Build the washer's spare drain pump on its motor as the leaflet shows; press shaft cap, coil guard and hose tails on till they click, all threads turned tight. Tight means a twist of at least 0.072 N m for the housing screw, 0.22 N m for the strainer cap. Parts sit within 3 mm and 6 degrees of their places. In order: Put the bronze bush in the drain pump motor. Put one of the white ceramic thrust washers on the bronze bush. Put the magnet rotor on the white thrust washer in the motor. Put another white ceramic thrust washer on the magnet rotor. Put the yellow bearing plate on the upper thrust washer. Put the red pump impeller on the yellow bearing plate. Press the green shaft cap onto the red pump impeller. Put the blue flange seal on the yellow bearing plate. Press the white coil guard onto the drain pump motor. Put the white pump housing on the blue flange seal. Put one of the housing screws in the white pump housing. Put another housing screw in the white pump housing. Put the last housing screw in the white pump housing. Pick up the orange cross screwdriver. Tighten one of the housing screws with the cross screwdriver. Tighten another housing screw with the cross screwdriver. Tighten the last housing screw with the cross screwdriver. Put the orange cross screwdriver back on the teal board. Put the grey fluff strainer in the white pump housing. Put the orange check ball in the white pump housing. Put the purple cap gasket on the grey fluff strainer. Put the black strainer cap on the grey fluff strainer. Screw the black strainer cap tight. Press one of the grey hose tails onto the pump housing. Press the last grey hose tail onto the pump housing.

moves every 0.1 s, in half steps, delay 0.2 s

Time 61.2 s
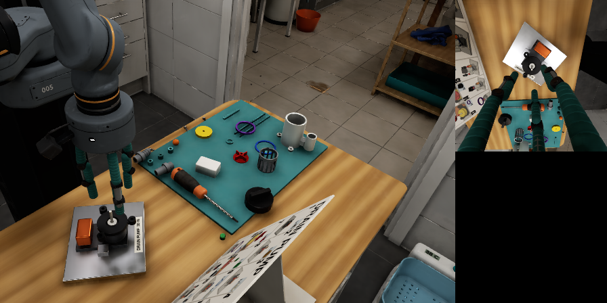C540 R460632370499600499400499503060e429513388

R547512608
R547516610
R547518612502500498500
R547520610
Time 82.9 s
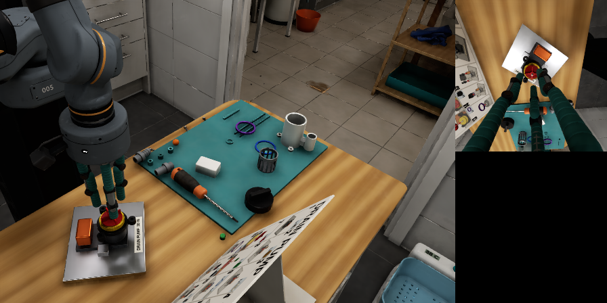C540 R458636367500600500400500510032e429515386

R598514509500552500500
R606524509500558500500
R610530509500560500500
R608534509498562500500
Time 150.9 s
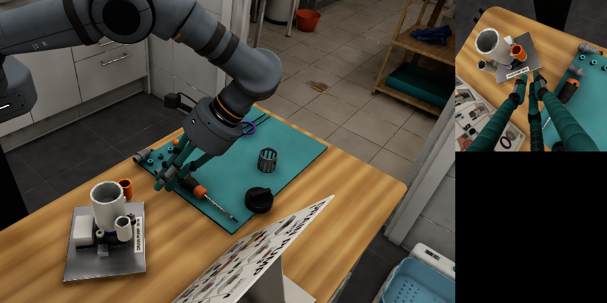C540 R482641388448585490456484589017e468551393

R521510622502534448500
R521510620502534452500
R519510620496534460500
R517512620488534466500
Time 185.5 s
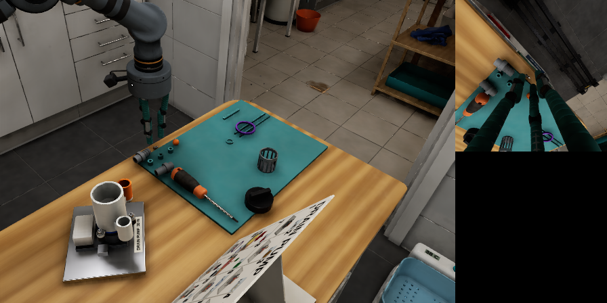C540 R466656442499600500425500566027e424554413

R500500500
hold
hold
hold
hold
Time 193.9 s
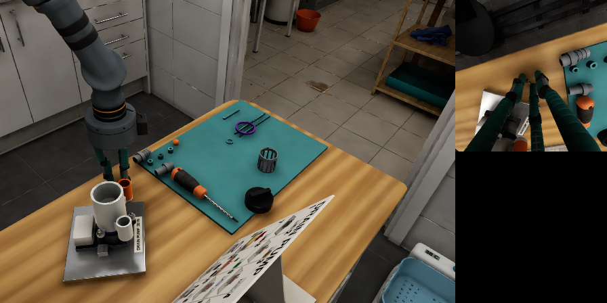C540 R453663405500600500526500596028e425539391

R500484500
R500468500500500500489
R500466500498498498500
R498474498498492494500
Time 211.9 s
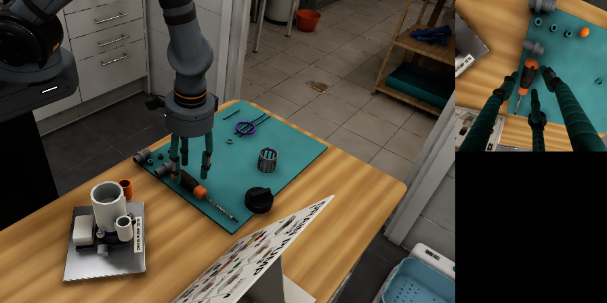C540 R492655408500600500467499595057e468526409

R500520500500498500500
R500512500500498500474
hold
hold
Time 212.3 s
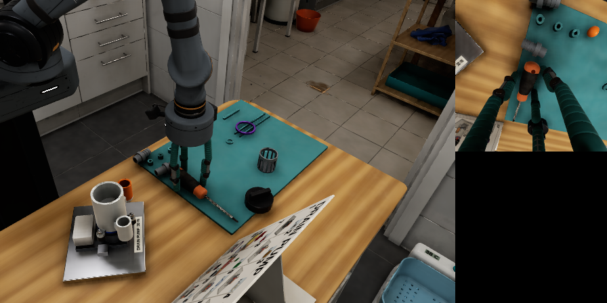C540 R492660408499600500467499594057e473530409

R500500500500502500500
hold
hold
hold
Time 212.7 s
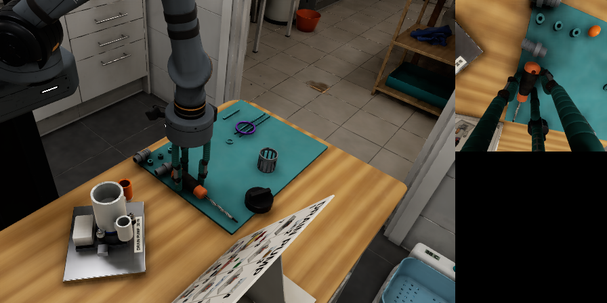C540 R492660408500600500467499595045e473531409

hold
hold
hold
hold
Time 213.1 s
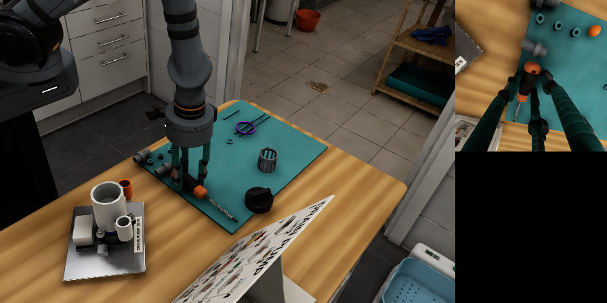C540 R492660408500600500467500595045e473531409

hold
hold
hold
hold
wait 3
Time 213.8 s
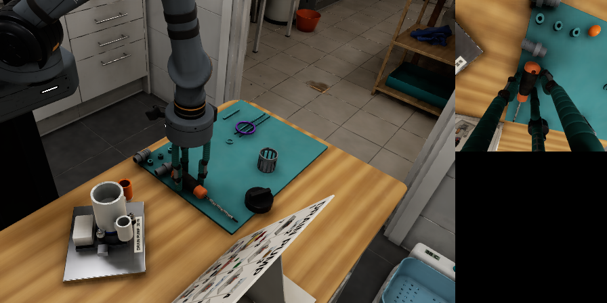C540 R492660408500600500467500595045e473531409

hold
hold
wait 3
R500482502
R500458500500502500500
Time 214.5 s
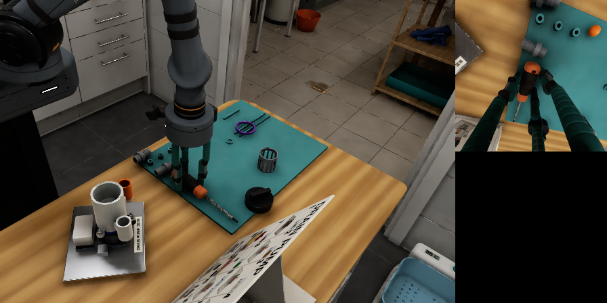C540 R492660408500600500467500595045e473531409

R496434488500516500500
R490416476500532500500
R482406458502546500500
R476400442508554500500
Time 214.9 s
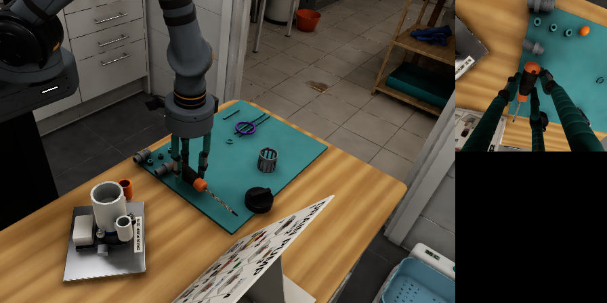C540 R491652407500600500472500596044e467524408

R472402436532556498500
R472404436556556492500
R476404434572554490500
R478402434580552492500
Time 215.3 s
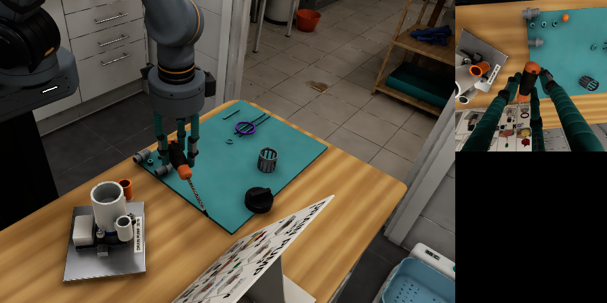C540 R486630396502599510510490599044e447513398

R478402434582548498500
R476404432582542506500
R476414434576534510500
R478432440566528512500
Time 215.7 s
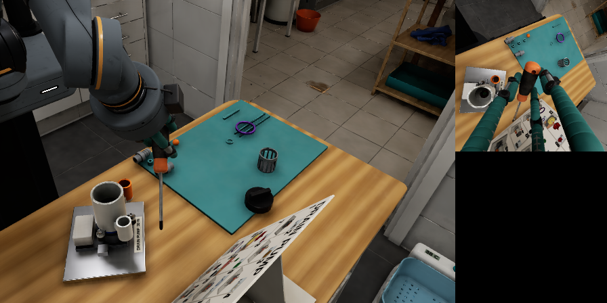C540 R481609382520579558543440568044e432513370

R482458452550520510500
R486482464534512508500
R490504478522508506500
R494516490514504504500
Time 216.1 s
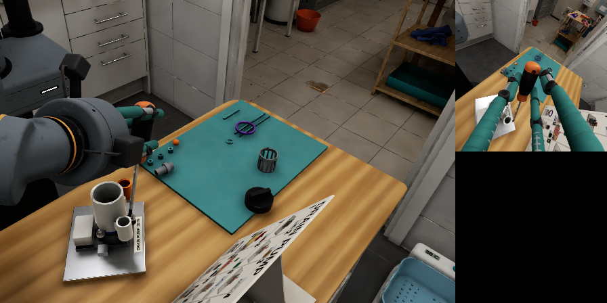C540 R476594370530547583559422522044e428524347

R498514496506502502500
R500506498502500502500
hold
hold
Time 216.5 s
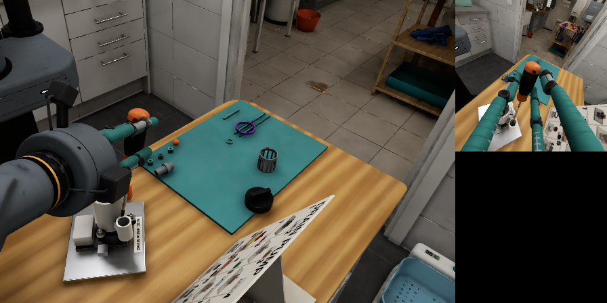C540 R474596366531537587562422511044e428530340

hold
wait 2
R498510500
R498518500500500498500
R498522498
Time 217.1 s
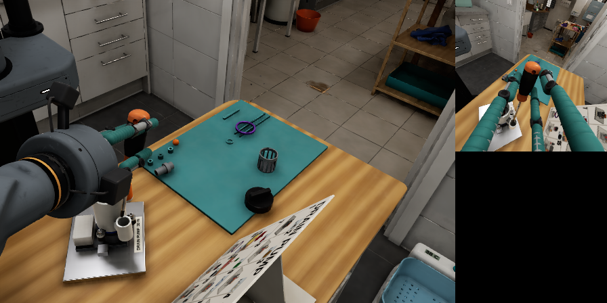C540 R474596366531537587562423511044e428530340

R498524496500500498500
R498524496
R498524498
R498522498
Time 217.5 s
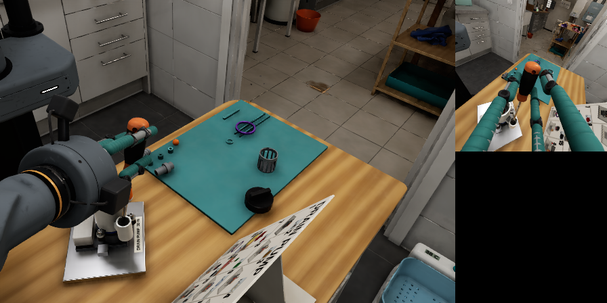C540 R474600366532536588561422511044e429533337

R498520498
R500512498
hold
hold
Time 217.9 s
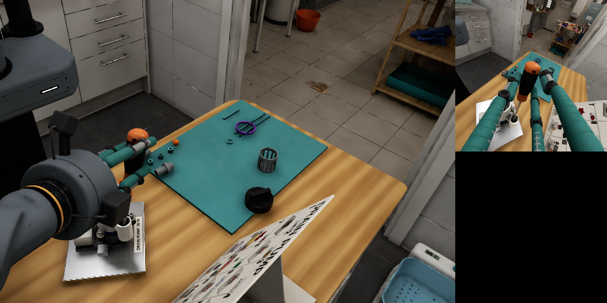C540 R473605366532536588561421511044e430536335

hold
R500502500
R500506498
R500510498
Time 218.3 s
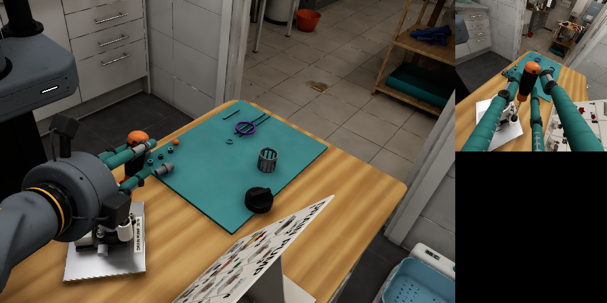C540 R474606366532537588561422511044e430536335

R498510500
R498510500
R498510498
R500510500
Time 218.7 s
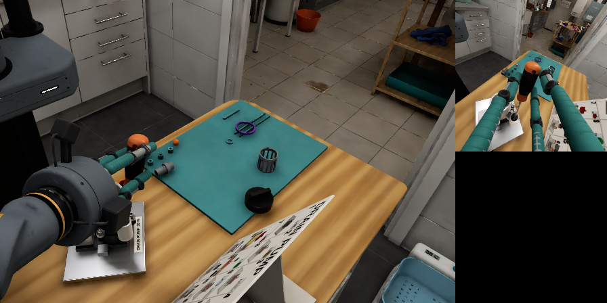C540 R473608365532536588561421511044e430537334

R500500500
hold
hold
hold
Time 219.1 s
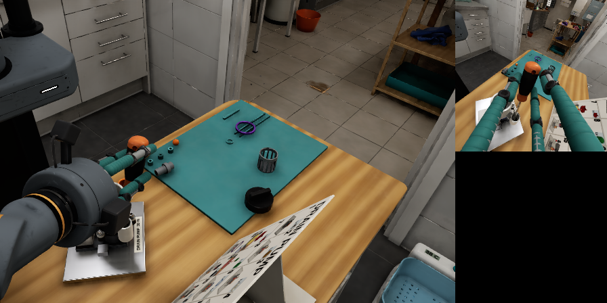C540 R473608365532537587561422511044e430537334

hold
hold
R500500500502500500526
hold
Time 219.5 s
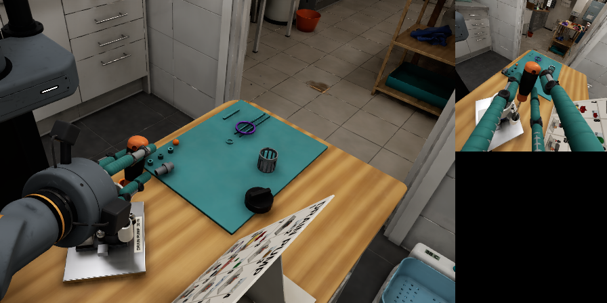C540 R473608365532537587561422511044e430537334

hold
hold
hold
hold
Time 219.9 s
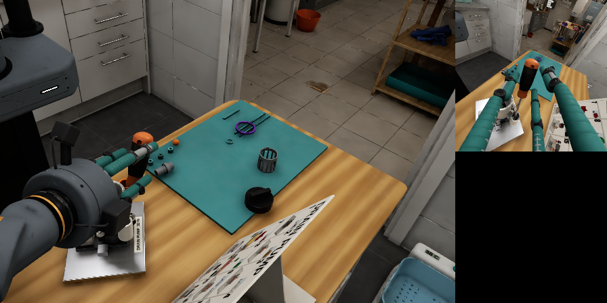C540 R473608365532536588561422510059e430538334

hold
hold
hold
hold
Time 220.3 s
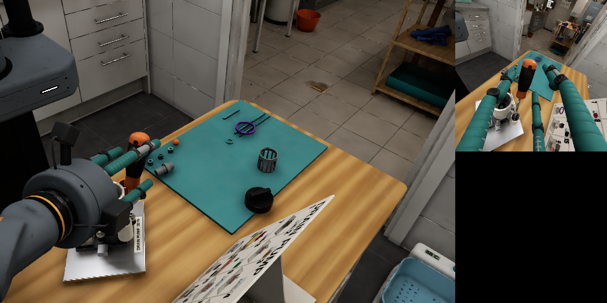C540 R473608365532536588561421510070e430538334

hold
R494492484
R488486468498500500485
R486486464492498494500
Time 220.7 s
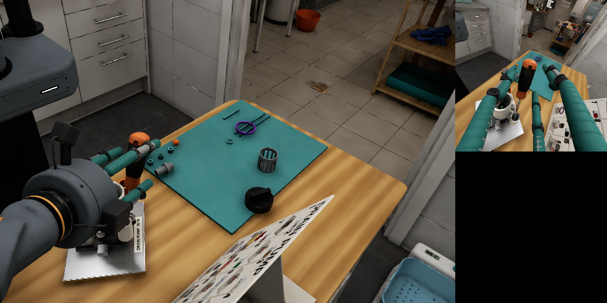C540 R473608365531536588561422510070e430538334

R490488472486492488500
R494484480468482476500
R496478488452470464500
R500474502442460458500
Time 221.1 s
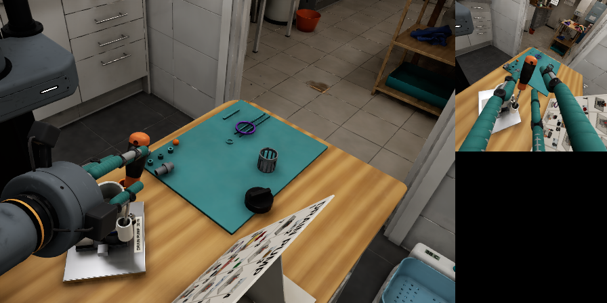C540 R471605358530542586555419520055e427537333

R504474510438452458500
R508474518440444460500
R508476520442440466500
R510478522444436470500
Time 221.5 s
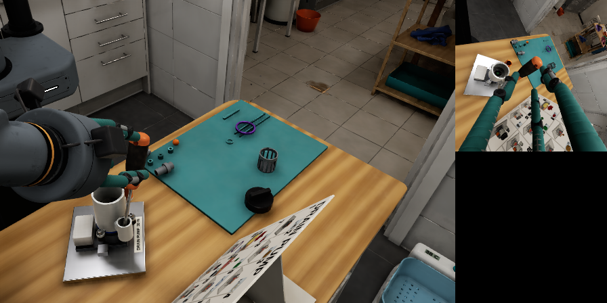C540 R471599358523569569515428567055e424522347

R510480524446430474500
R510482526448426482500
R510482526450424488500
R510482526452422494500
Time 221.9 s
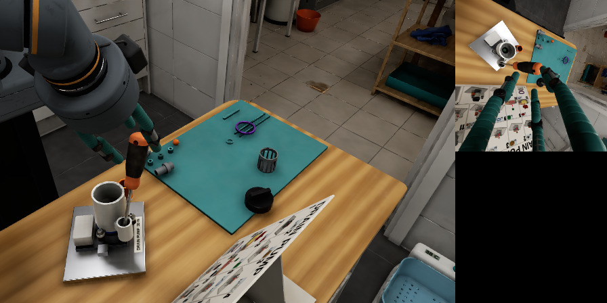C540 R473595363512589543460464585055e422512366

R510484526456420500500
R510486528460418506500
R510490528462418512500
R510496528464420520500
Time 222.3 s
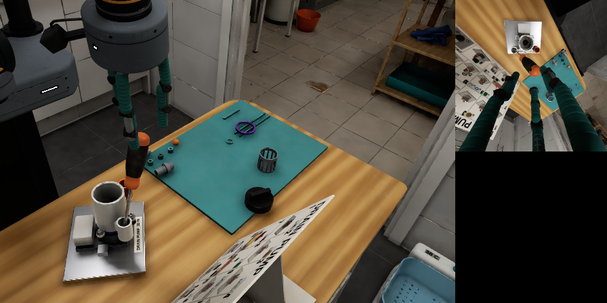C540 R475591369498599511415492553055e423508381

R510502528468424526500
R506510518474432528500
R500518506478446526500
R498518498486462520500
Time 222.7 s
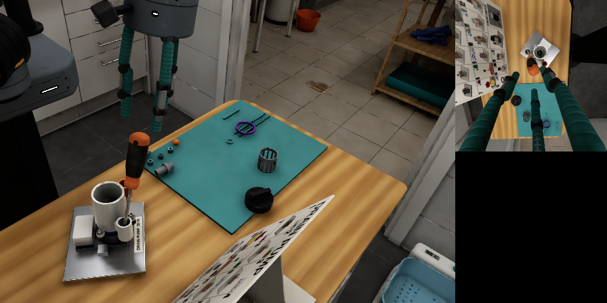C540 R477590375485597480401485498055e429509392

R498512498492476512500
R498506498496488506500
hold
hold
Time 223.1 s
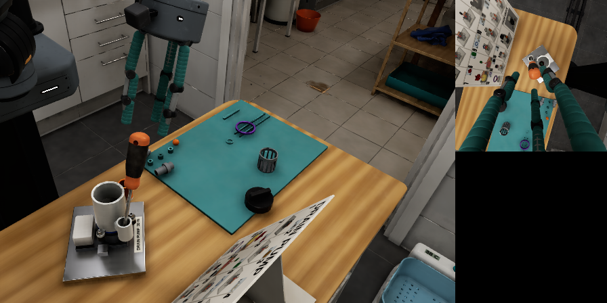C540 R477593374480592466408471475055e435510397

hold
R500500500500500500500
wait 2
R490508502498500496500
R482516502494498494500
R482524496494498494500
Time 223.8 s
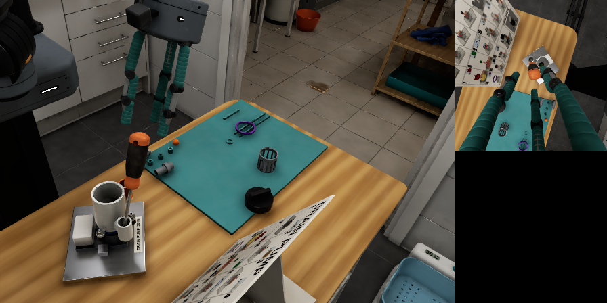C540 R477594374480592465408470474055e436510397

R488532490
R492538484
R494540482
R492540484
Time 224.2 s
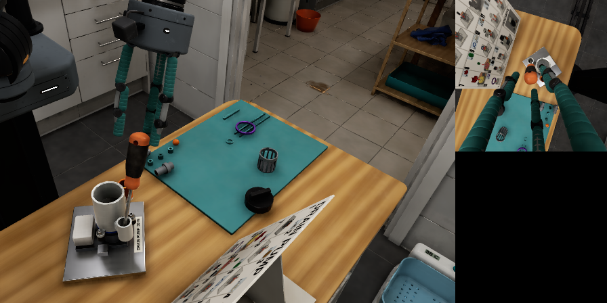C540 R473600373484591462407472474055e432509397

R492536486
R496524490
R498514494
R498506498
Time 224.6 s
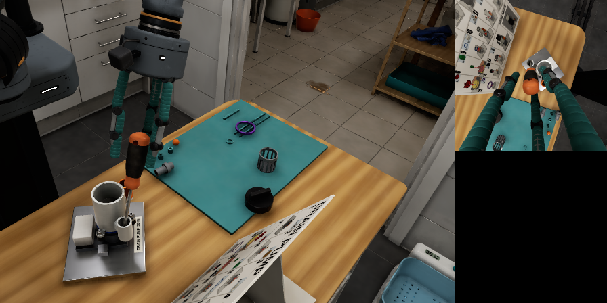C540 R472608370483591462407472474055e434510395

hold
R500500500
R500500500500500500463
hold
hold
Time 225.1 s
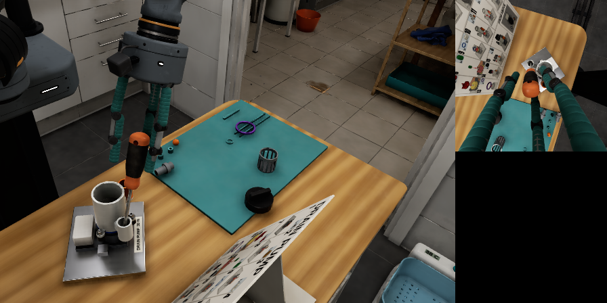C540 R472609369484591462407473474055e435510395

hold
hold
hold
hold
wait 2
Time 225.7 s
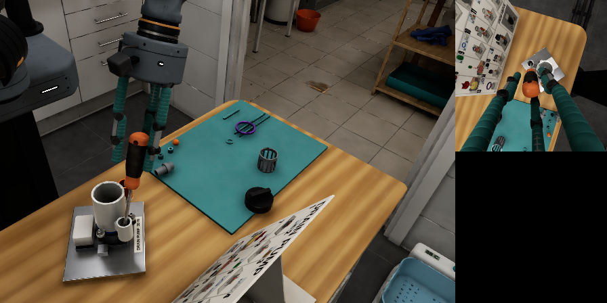C540 R472609369484591462407473474044e435510395

hold
hold
hold
hold
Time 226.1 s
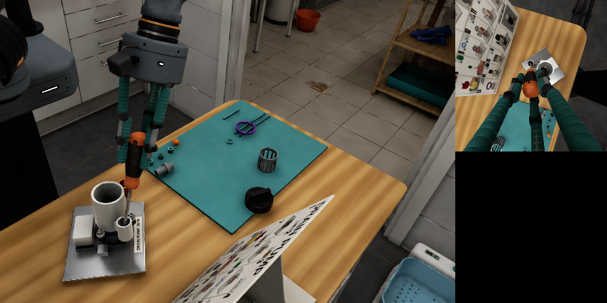C540 R472609369484591462407473474031e435510395

hold
R502482504
R504460506
R504440510
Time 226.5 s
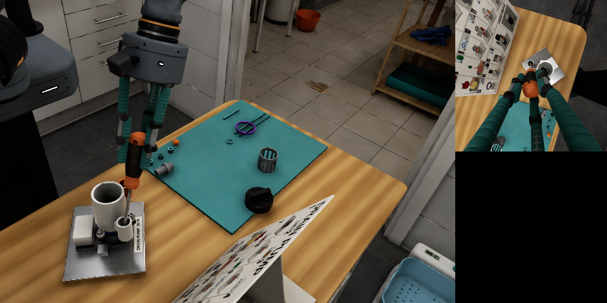C540 R472609369483591462407472474031e435510395

R504430512502502500500
R498428506510506494500
R486432494522512486500
R462438468534520480500
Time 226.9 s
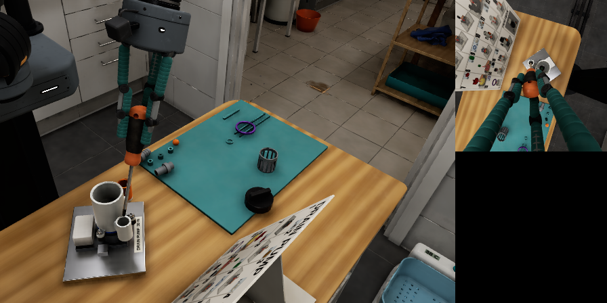C540 R473595372484592465407474474031e430508395

R442446448542524478500
R434466440536524480500
R436488442524522486500
R450514458512518494500
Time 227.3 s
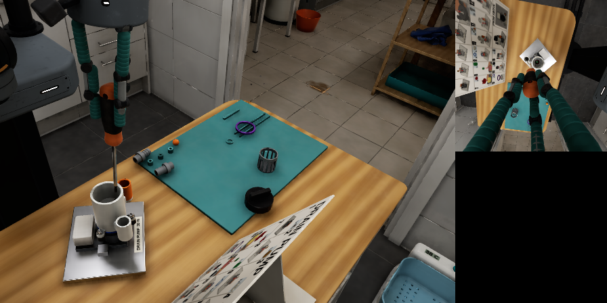C540 R463583364496600492401495485031e413506387

R468534470502514500500
R484550484498510502500
R496558494
R500560500
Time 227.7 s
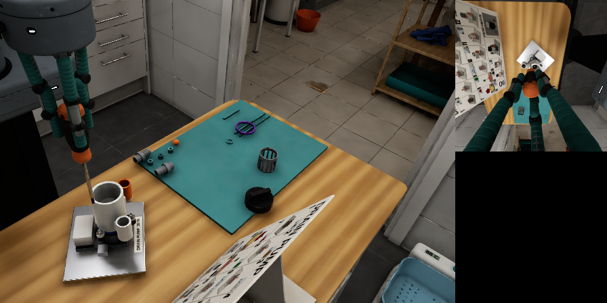C540 R454587355500600500400500497031e402506383

R500558502
R500546500
R498530500
R498516500
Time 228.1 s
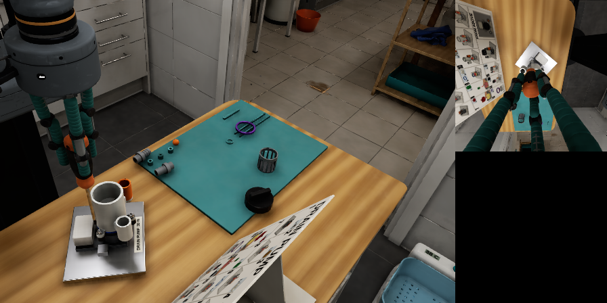C540 R453600355499600500400499498031e405506381

hold
R500500500
hold
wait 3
R502502502
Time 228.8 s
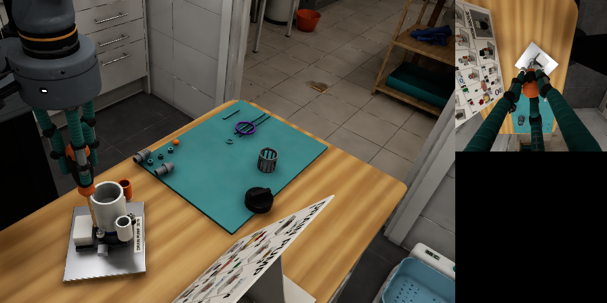C540 R453604355500600500400500498031e406506381

R502504506
R502506508500500502500
R502506510
R502506508500500502500
R502506508
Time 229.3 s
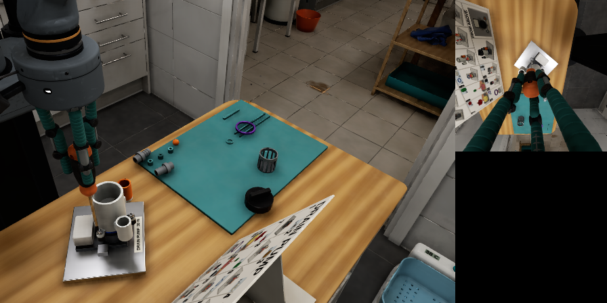C540 R454605356499600500400499498031e407506381

R502508506500500502500
R502508504
R502506500
R500506500
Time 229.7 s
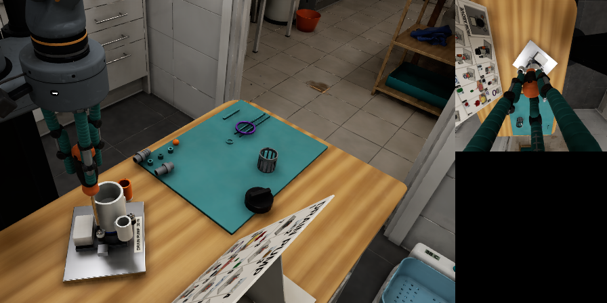C540 R454606358498600500400498498031e408506381

R498506500
R500500500
hold
R500500500
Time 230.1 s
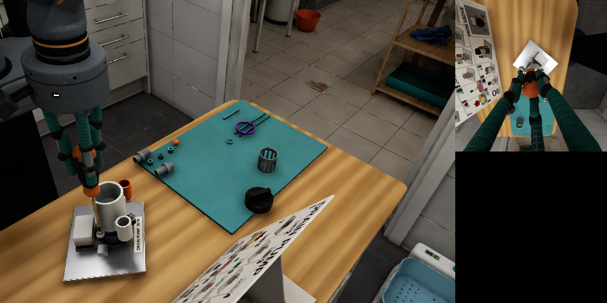C540 R454607358498600499400498498031e409506381

hold
hold
hold
R500502500
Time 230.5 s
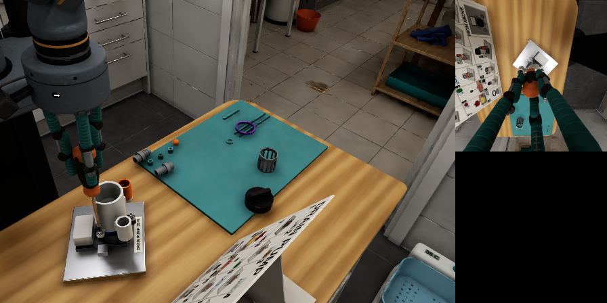C540 R454607358498600499400498498031e409506381

R498504500502508500500
R498504500502548500500
R500504500502592502500
R500504500500610502500
R500504502500612502500
